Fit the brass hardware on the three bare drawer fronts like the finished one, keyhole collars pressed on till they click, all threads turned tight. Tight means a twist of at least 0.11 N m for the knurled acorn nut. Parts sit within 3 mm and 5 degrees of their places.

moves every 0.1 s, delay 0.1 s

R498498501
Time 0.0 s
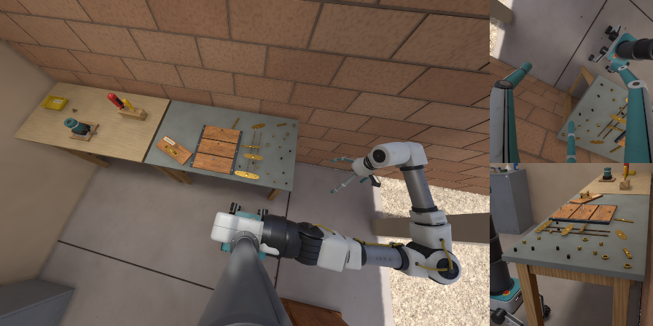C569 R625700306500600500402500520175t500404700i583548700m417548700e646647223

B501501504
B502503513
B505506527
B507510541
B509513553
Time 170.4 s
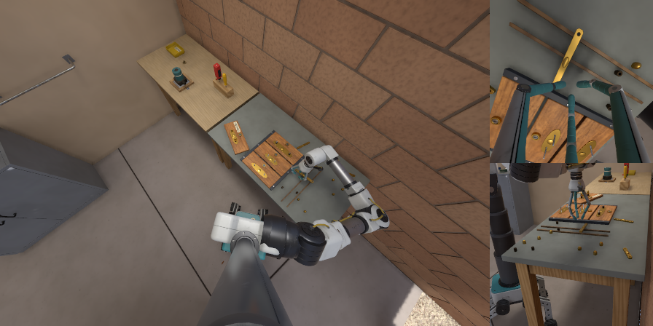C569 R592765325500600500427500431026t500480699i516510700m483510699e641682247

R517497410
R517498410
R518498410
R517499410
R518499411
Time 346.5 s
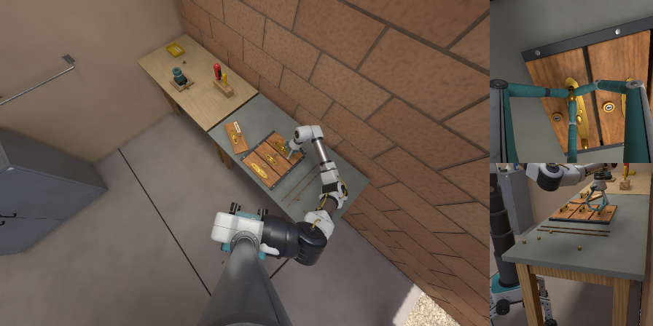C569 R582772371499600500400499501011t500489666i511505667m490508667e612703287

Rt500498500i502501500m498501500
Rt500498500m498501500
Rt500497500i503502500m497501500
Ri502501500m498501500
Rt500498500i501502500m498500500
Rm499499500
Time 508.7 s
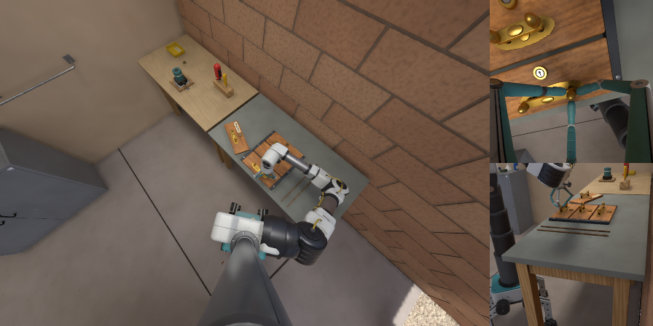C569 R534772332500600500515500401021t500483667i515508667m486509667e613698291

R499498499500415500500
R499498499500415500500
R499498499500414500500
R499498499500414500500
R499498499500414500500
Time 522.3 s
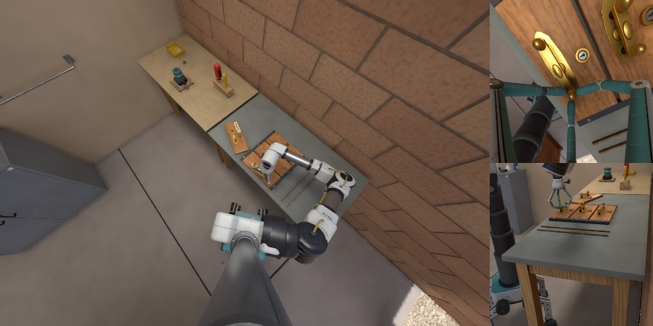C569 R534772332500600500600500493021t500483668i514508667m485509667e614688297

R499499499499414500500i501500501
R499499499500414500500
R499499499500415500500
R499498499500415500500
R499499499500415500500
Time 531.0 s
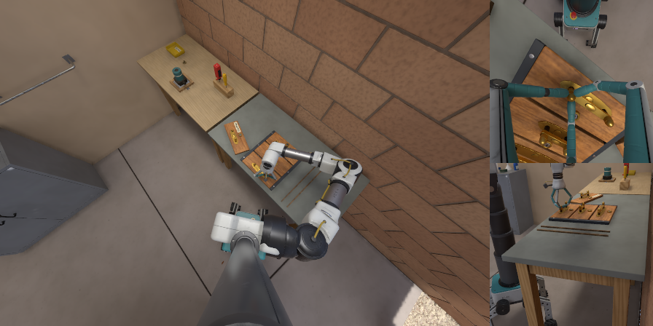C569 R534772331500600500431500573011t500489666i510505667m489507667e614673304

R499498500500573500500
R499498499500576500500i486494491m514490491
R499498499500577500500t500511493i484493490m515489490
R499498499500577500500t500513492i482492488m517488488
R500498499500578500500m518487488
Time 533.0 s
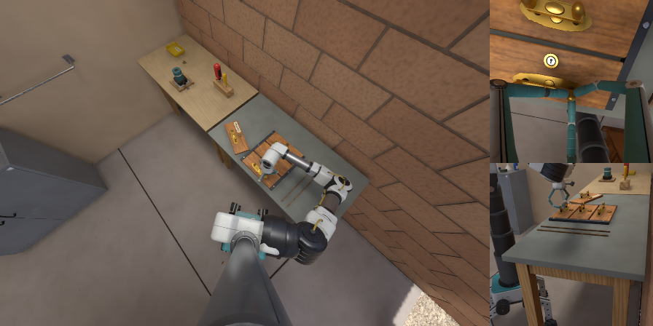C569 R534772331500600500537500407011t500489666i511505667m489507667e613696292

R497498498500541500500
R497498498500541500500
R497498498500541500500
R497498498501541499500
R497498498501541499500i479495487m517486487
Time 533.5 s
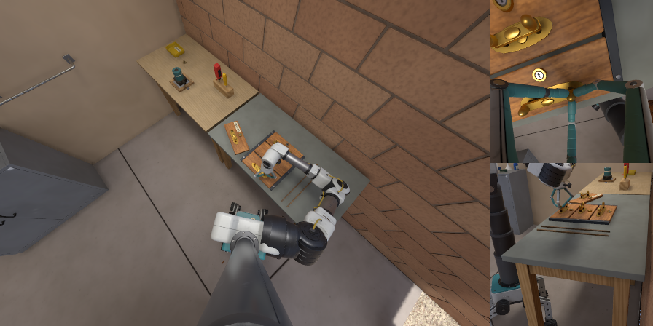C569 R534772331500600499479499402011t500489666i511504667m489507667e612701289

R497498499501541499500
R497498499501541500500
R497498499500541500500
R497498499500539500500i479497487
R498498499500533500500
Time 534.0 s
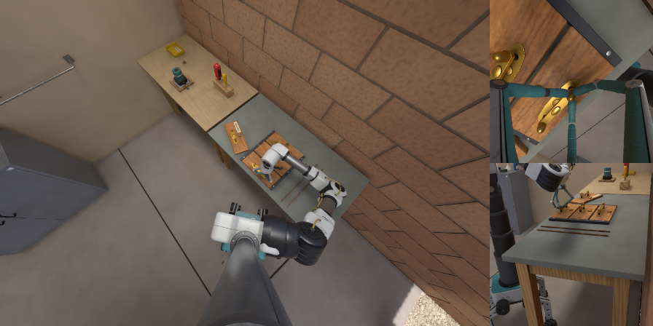C569 R534772331500600500433500426011t500489666i511503667m490508667e610705287

R498498499501525499500
R498498499501519499500t500513493i478498487m516483487
R499499499500497500500
hold
hold
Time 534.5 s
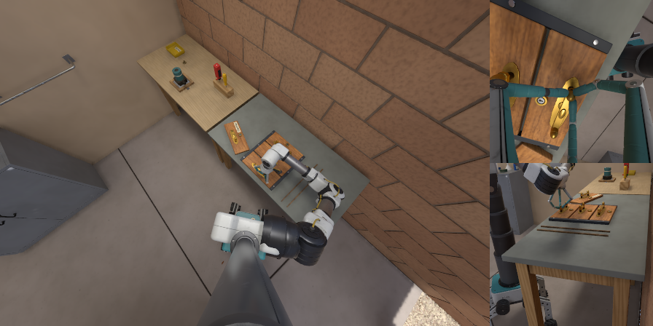C569 R534772331499600499422499438011t500488667i511504666m490508667e610707286

Ri478498487m515482487
hold
R499499500500502499500
R499499500500509499500
R499498500500516499500
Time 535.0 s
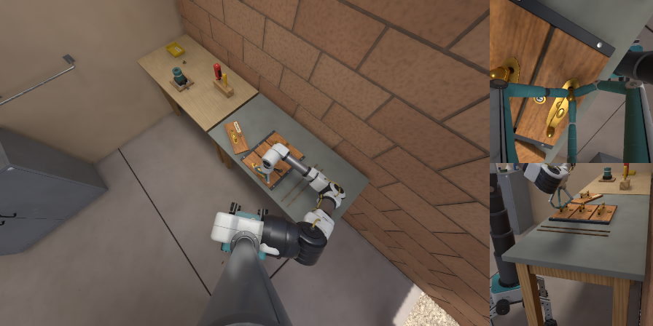C569 R534772331499600499423499436011t500488667i510505666m490508667e610707286

R499498500501518500500
R499498500501517500500t500513492i480497488m514481487
R499498500500514500500
R499498500500512500500
R499499499500497500500
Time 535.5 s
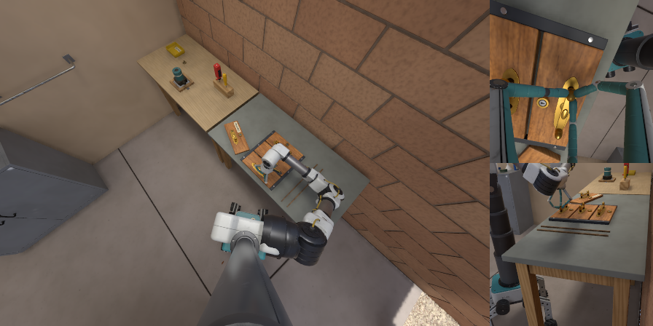C569 R534772332499600499412499453011t500488667i510506666m491509667e609709285

hold
Rm513479486
hold
hold
Rt500508496i489498495m509490494
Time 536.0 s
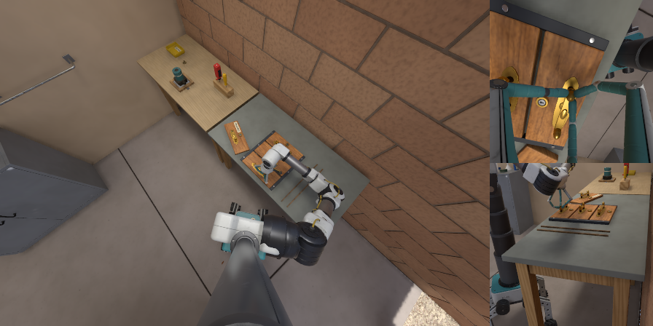C569 R534772331499600499415499448011t500488667i509506666m490508667e610708285

Rt500501500i499500500m501499500
Rt500499500i501500500m499500500
Rt500498500i501501500m498501500
Ri501501500m498501500
Rt500498500i502501500m498501500
Rt500498500i502501500m498501500
Ri502501500m498500500
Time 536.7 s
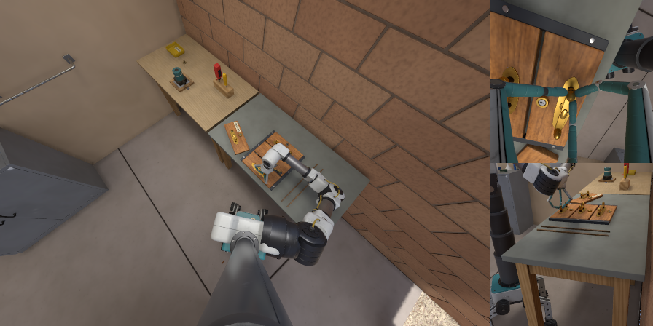C569 R534772331499600499414499448018t500484667i512508667m487510668e610708285

Rt500499500i502501500m498499500
Rt500499500
Ri502500501m499499500
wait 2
R501492499t500495500i504503500m495502500
R505483497t500489500i509505500m491505500
R514472494t500485508i513508508m487507508
R524464489t500484523i515508523m486508523
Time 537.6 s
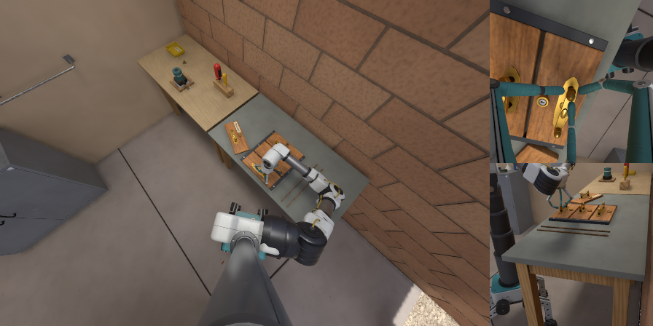C569 R535770331499600500414499448037t500474668i521512668m479513668e611707285

R538456483t500488526i511506526m489506526
R551452477500500499500i506503517m494503517
R561450473t500498507i501501507
R567451471m500500502
R570453470
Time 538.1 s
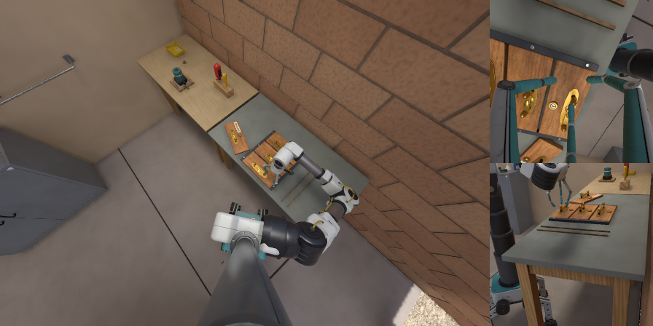C569 R552753324499600500414499449070t500459697i536521697m464520696e627695274

R571456469
R572459468
R571461468
R566466470500500499500
R559471474
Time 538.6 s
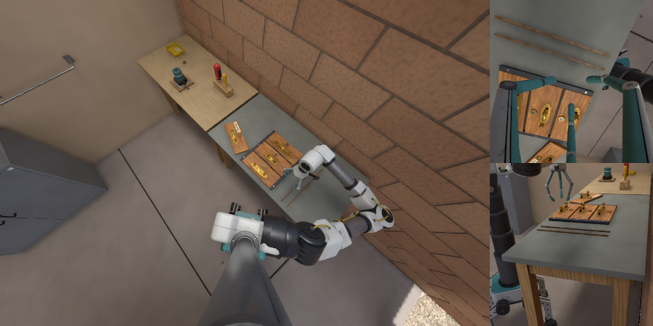C569 R576739314499600500414499448070t500458697i536521697m464521697e640680255

R547479479
R536485484
R524492489
R515497493
R507500496
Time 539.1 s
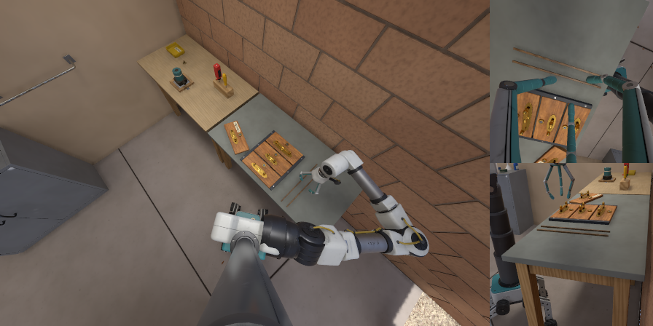C569 R595731307500600500414500448070t500458697i536521697m464521697e646662234

R503500498
hold
hold
hold
hold
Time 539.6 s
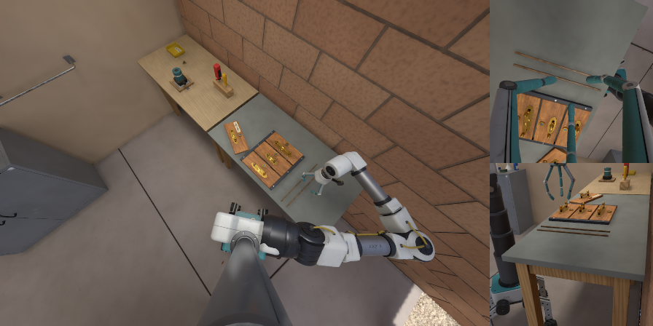C569 R597732306500600500414500448070t500458697i536521697m464521697e646661233

hold
hold
hold
hold
hold
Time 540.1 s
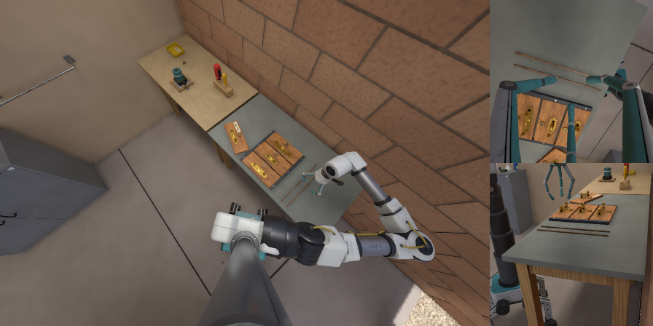C569 R597732306500600500414500448070t500458697i536521697m464521697e646661233

done
